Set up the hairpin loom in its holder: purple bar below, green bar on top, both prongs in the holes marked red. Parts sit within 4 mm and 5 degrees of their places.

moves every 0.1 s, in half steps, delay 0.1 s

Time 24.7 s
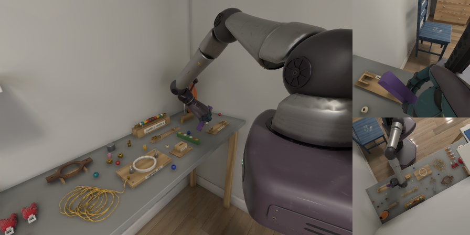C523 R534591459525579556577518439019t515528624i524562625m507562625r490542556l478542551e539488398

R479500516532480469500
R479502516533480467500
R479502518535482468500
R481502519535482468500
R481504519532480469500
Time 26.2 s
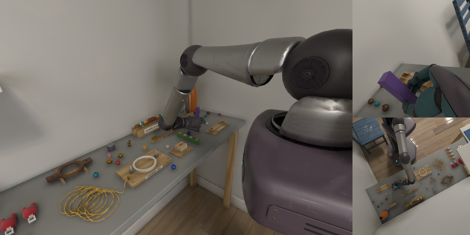C523 R526598468530534589594501467019t515528624i524562625m507562625r490542556l478542551e516512392

R503500499t501508498i499495498m500497499
Rt499500500i500499500m500499500
Rt500498500i500502500m500502500
Rt500496500i500504500m500504500
Rt500492500i500512500m500511500r500499502l500499501
Rm500509500r500497503l501498505
Rt500497500i500507500r500499506l500499504
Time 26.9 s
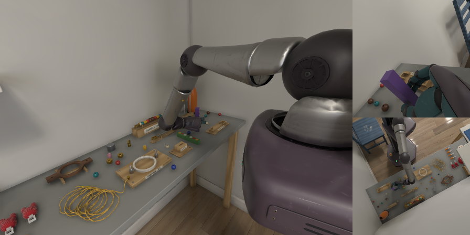C523 R526599468530534589594501467037t514520624i524572626m507572625r490541558l478541552e516512392

Ri500501500r500499504l501498504
R496492486r500500503l500499504
R489484464r500500502l501499504
R485476442500494500500r500500502
R486472425500484500500r500500502
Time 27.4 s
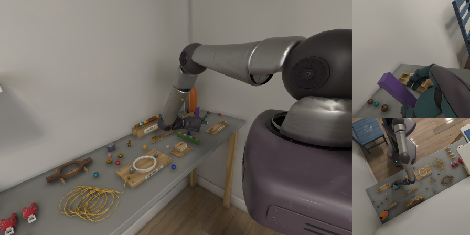C523 R525597464530534589595501468039t514520624i524573626m507573625r490540563l479539559e515508391

R497474431501472498500r500500502l500500501e488430485
R512480449501462498500r500500502e496434488
R524488468501458498500
R530494481500454500500
R532496488500454500500
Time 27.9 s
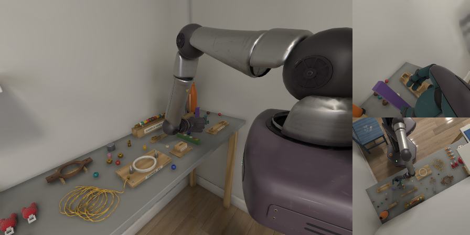C523 R526593455507534594600500493039t514520624i524573626m507573625r490540566l479539560e513495389

R534498493498452499500
R535498497498452499500
R535498502500452500500
R534498506500452500500
R533498508500452500500
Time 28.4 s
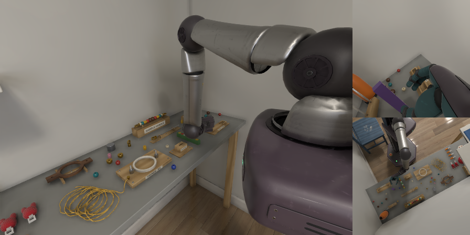C523 R531593455475534591596500527039t514520624i524573626m507573625r490540566l479539560e515492389

R533498509500452500500
R530500511500452500500
R530500513500452500500
R529500514500452500500
R528500516500452500500
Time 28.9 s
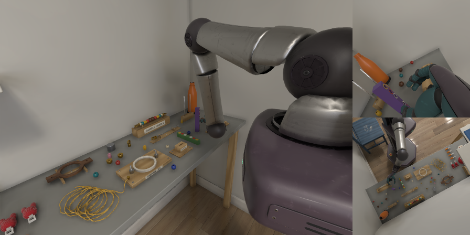C523 R536593457446534577582500557039t514520624i524573626m507573625r490540566l479539560e521494393

R525500519500452500500
R522500521500452500500
R520500522500452500500
R517500523500452500500
R514500526500450500500
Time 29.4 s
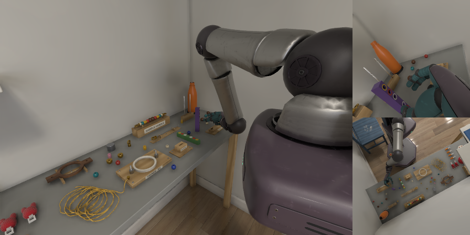C523 R540593461423534555558500582039t514520624i524573626m507573625r490540566l479539560e531499398

R512500527500450500500
R511500529498452499500
R509500522498460499500
R506500513
R503500503500488500500
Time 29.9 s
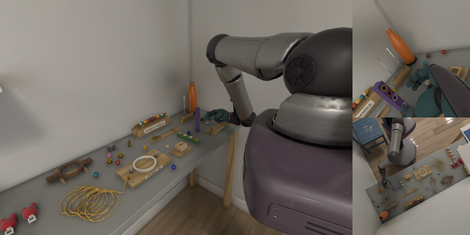C523 R541594466410534528530501595039t514520624i524573626m507573625r490540566l479539560e539505401

hold
hold
hold
R480504502502502501500i500499500
R462512506502504501500t501505499i500496499m499498499e475506493
R447518511t501502500i500498500m499498500e468514493
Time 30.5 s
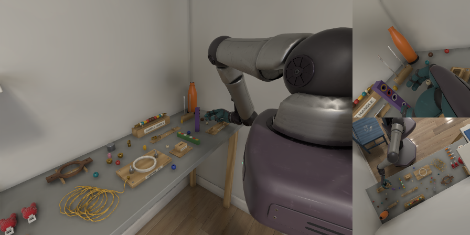C523 R540594466410534527529500596038t515520624i524573626m507573625r490540566l479539560e538506401

R447518513t501505500i500497500m500497500l500500499
R451516512501502498500t501510498i499494499m500495499r500500497l501500498
R458516511t500499501i500501500m500500501r500500501l501500500
R472510507m500501501r500500501l500500501
R484502503
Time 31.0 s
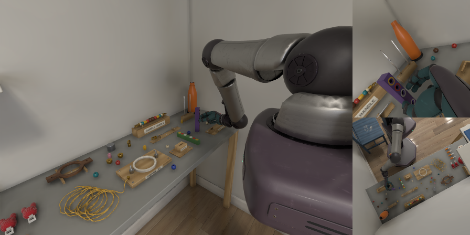C523 R530598469411534529531500595028t516526624i523569625m506570625r490540565l479539559e533508400

Rm500501500
hold
hold
Rt500507500i500495500m500495500
hold
Rt500507500i500494500m500494500
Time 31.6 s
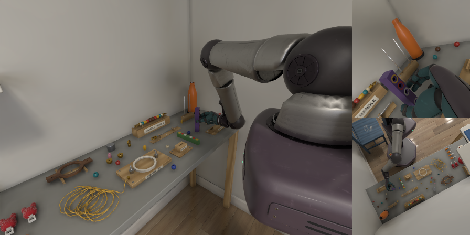C523 R529599469411535529531500595028t515525625i524569626m506569626r490540566l478539560e533508399

Rt500506500i500495500m500494500
Rt500506500i500495500m500494500
Rt500506500i500494500m500494500
Rt500505499i500498500m500498499
Rt501512496i499496498m500496497r500501498l500501499
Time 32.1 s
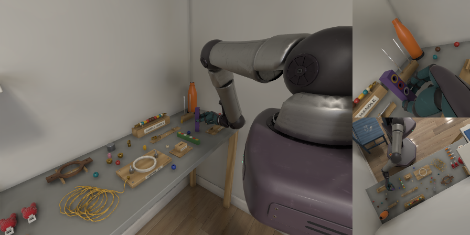C523 R529598469411535529531500595017t515531626i524562626m506562626r490540566l479539560e533508399

Rt501518493i499493497m500493496r500500497l501500497
Rt502519493i499491497m499491496r500500497l501501497
R501494496501498498500m499490496r500500497
R501476498505494487500i498491497r500500497l501500498
R501456498511488476500r500500497l500500498
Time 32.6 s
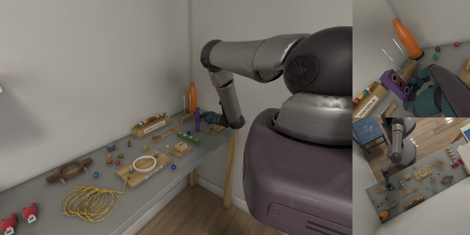C523 R529598469411535529530499595015t515533624i524563625m506563625r490540562l479540556e533507399

R501446498515484465500
R504448495516480461500r500500497l500500498
R507460492515480458500
R511474487515480458500r500501498l500501498
R514488484516480459500e464494483
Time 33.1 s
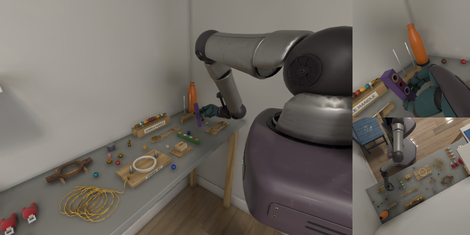C523 R530590469419554523517484597015t515533624i523563625m506562625r491540558l479540553e526500396

R516496480516480459500
R516502478516480459500r499501499l500501499
R518504479516480459500
R518506479516480459500
R518506479516480459500r500501499l500501499
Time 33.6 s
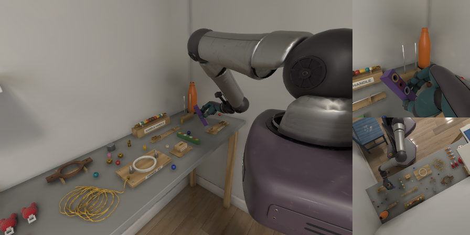C523 R533591465435574520496471596015t515533624i523563625m506562625r490541557l478541552e520501393

R517506476515480458500
R517508476515480458500
R517508476515480458500e462518480
R517508476516482459500e459520477
R516506478516480459500e461526478
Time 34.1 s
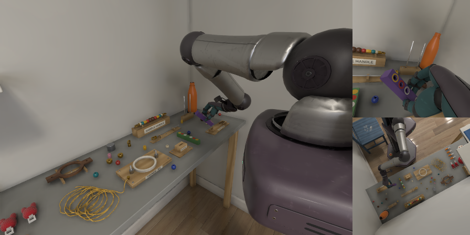C523 R538593461457588521473466590015t515533624i523563625m506562625r490542556l478542551e513504390

R516508478516480459500e460522475
R517508476516480459500
R517510476516480459500
R517508476516482459500
R517510476515482458500
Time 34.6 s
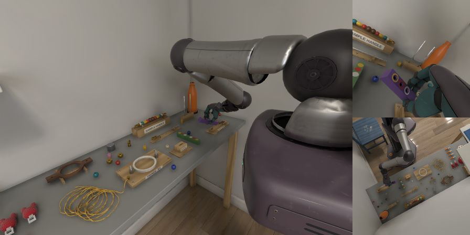C523 R542596457480594527451467580015t515533624i523563625m506562625r490542556l478542551e505508385

R517510476515480458500
R517510476515480458500
R517510476516480459500e462546463
R517510476516482461500e461544461
R512508483513486470500
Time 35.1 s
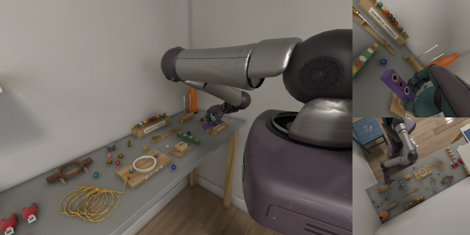C523 R546598452504593536432476569015t515533624i523563625m506562625r490542556l478542551e497516378

hold
R503500497502498494500
hold
hold
hold
